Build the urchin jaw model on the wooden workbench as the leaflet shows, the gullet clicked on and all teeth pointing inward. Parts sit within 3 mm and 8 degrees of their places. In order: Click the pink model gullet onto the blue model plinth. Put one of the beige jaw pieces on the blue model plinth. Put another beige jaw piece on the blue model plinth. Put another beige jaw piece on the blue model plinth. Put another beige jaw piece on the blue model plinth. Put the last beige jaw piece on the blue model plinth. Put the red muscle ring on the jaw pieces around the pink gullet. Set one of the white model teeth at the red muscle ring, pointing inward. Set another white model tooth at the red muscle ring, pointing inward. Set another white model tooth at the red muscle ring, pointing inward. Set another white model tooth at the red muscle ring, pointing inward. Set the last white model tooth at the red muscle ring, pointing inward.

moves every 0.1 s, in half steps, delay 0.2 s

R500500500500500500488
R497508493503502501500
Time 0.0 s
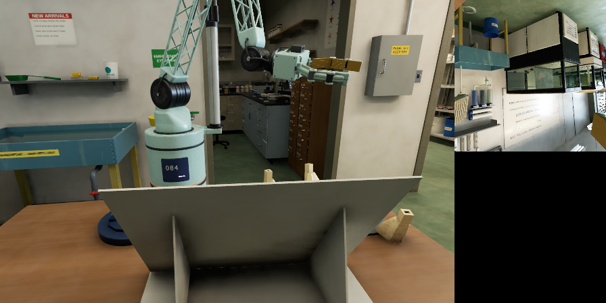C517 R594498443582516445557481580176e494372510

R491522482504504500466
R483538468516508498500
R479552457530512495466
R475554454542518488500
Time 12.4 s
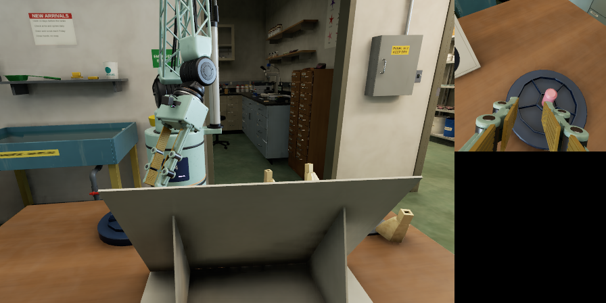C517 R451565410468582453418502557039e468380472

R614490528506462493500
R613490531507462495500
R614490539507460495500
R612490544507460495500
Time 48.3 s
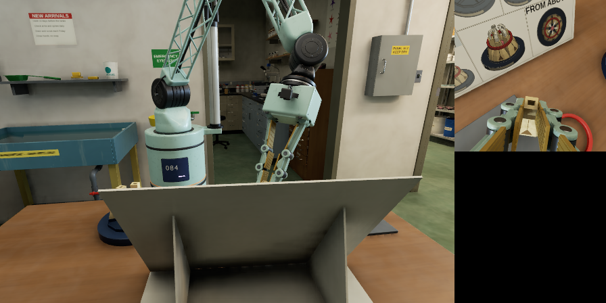C517 R520561395466588466422494563019e503392475

R380498523491530506500
R378496522491530506500
R378496524491532504500
R380498523491532504500
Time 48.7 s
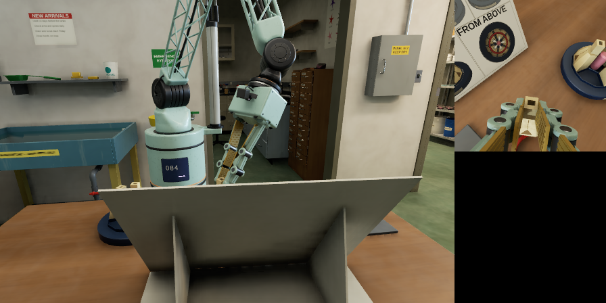C517 R493561400457585468438498578019e494388474

R380498523493530505500
R381498521496528506500
R384502517496526506500
R397510510500522506500
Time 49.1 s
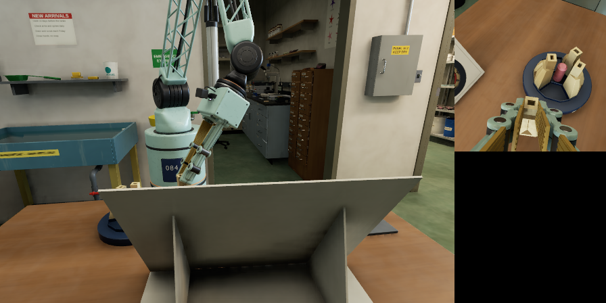C517 R467560405451583473456503590019e483384472

R416516505502518506500
R443516497
R466514494
R484508498
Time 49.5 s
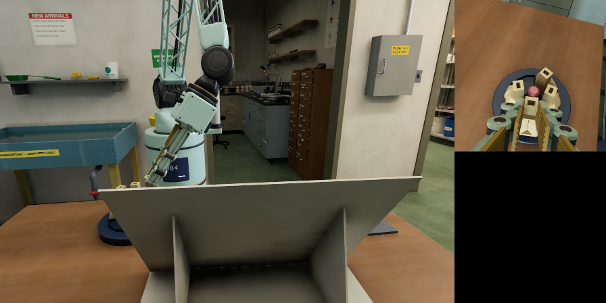C517 R446563407446582481470502595019e473384466

hold
hold
R501500497
hold
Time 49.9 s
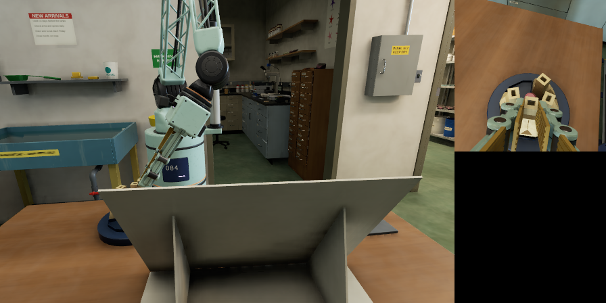C517 R443564407445581481470502595019e471386463

hold
R500512500
R500522500498500501500
R502526499
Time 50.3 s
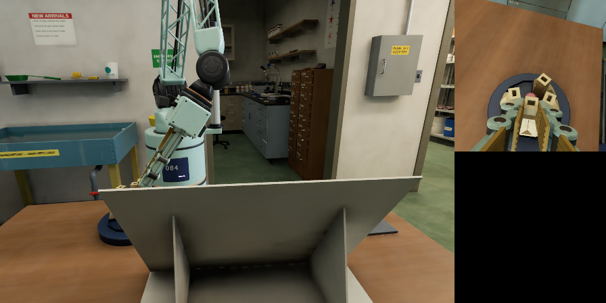C517 R443564406445581481470502595019e472386463

R503520501
R500512500
hold
hold
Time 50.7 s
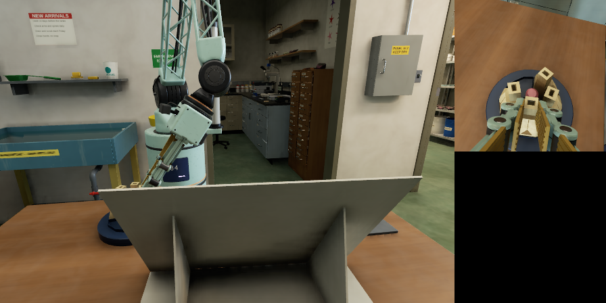C517 R443569406444581480470502595019e474389459

R500502500500500500514
R500502500500500500510
hold
hold
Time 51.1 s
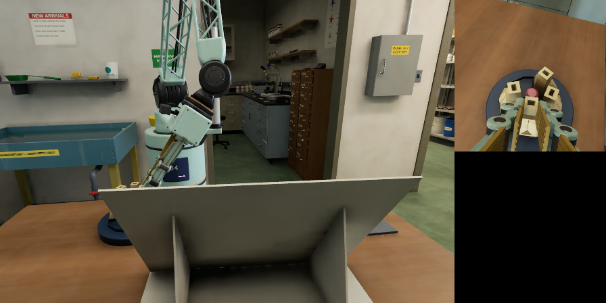C517 R443569406444581480470503595025e474390459

R505492502
R515478505
R537468507500496500500
R565468507497486499500
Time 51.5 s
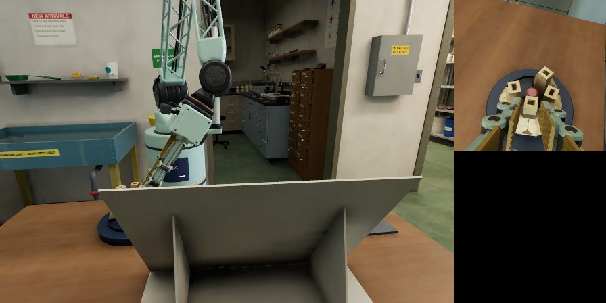C517 R444568407444581480470502595030e474389459

R592476505497472499506
R610488502499456498500
R618498499500446500500
R618500499501440497500
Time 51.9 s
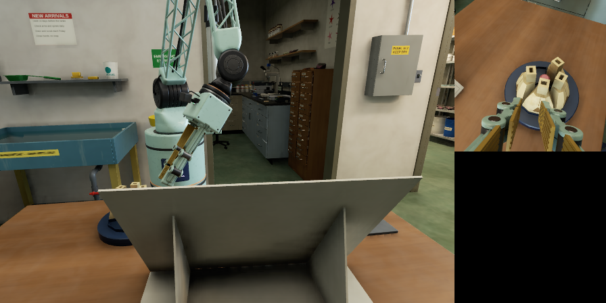C517 R460562408449581470455504589030e479385469

R620498498502436495510
R620498500504434494500
R626498498503434492500
R626498498503436492500
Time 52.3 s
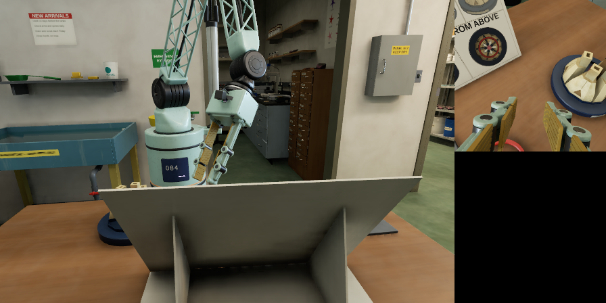C517 R487562408467581451420503560046e489383479

R625498501503436492500
R629498499506436493500
R627496500504438494500
R627496500504440494500
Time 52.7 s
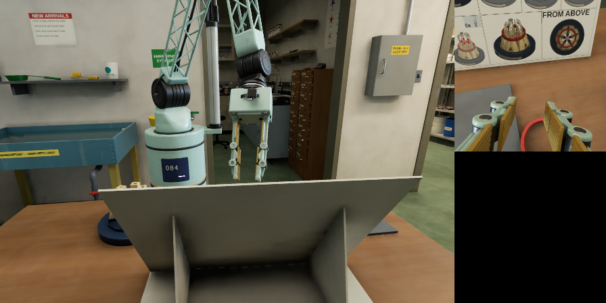C517 R515561408493583444401503517046e492381485

R630496498503440497500
R628496497501440497500
R628494497499442498500
R626492498497448499500
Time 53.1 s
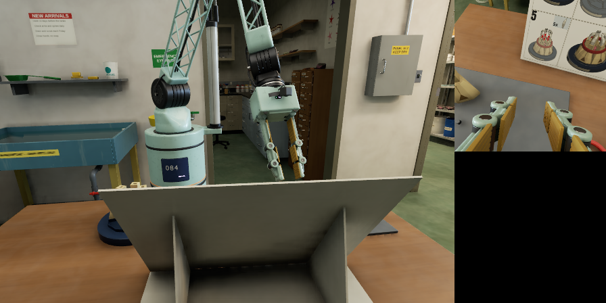C517 R543561408516584448404502473046e495382486

R618494499497460497500
R603496499496472495500
R578502497498482494500
R548510496499490496500
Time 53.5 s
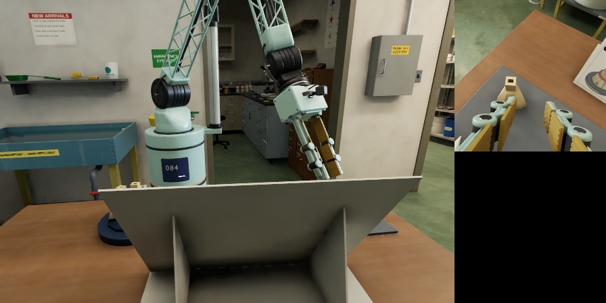C517 R568561408530584455418499443046e501386485

R522514496
R508506499
hold
hold
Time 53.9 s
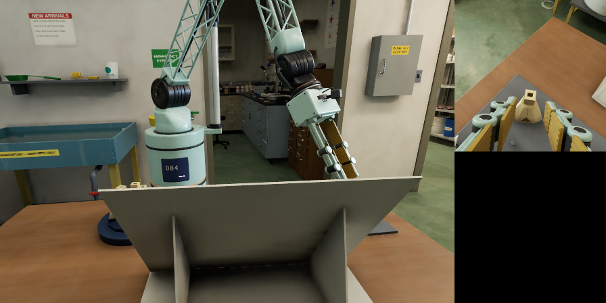C517 R577563408534583456421499439046e507389483

hold
R505512491
R513524484499500498500
R518536480
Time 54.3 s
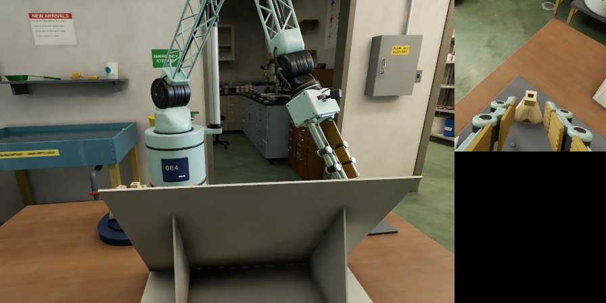C517 R578563408535583456421500438046e507389483

R516536481
R511530485
R509520490
R505508496
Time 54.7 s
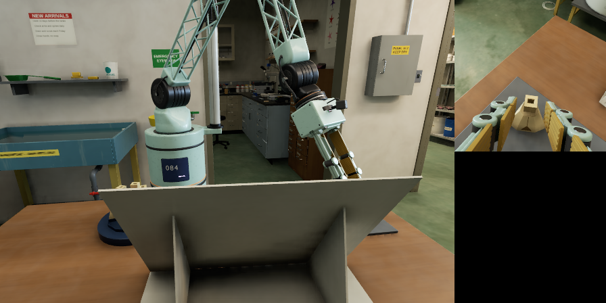C517 R581571403535583456421500438046e511395478

hold
hold
R500498500500500500463
hold
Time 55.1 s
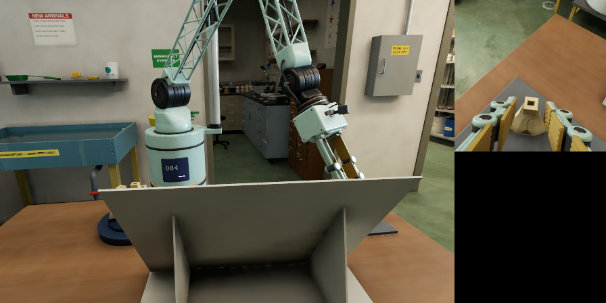C517 R582573402535582456421500438046e513398476

hold
hold
hold
hold
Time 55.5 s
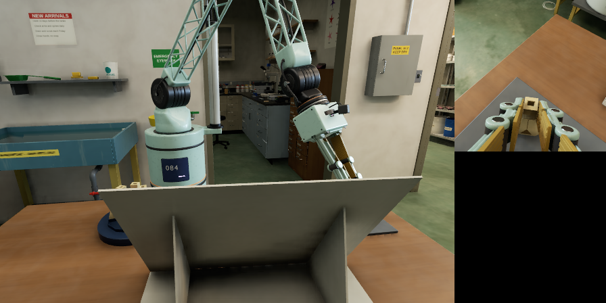C517 R582573402535582456421500438019e513398476

R500498500
R500488500
R500476500
R500474500
R500478500
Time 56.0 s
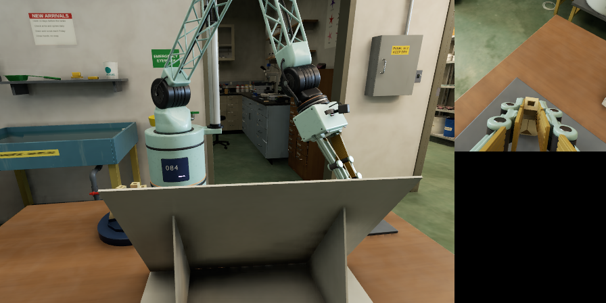C517 R582572402535582455421500438019e512397477

R500488500
hold
hold
hold
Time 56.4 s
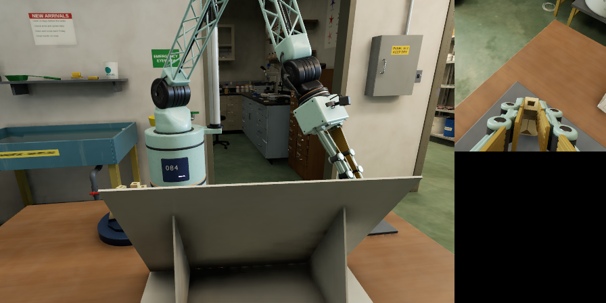C517 R582567402535582456421500438019e510394479

R494482500
R480466497
R442462495501502504500
R408470491503500507500
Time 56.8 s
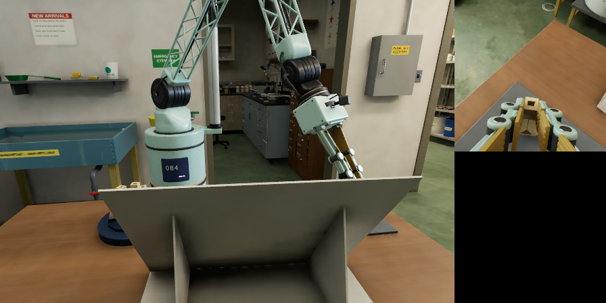C517 R581566402535582455421500438019e509393479

R386478489503492512500
R385482487504486516500
R415490490504488516500
R446498493505490513500
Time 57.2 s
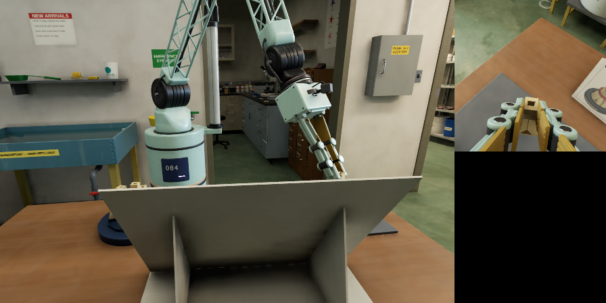C517 R564559401533584457423497436019e496385481

R462504496502492510500
R464502495500492506500
R469494497500492506500
R473500498502494506500
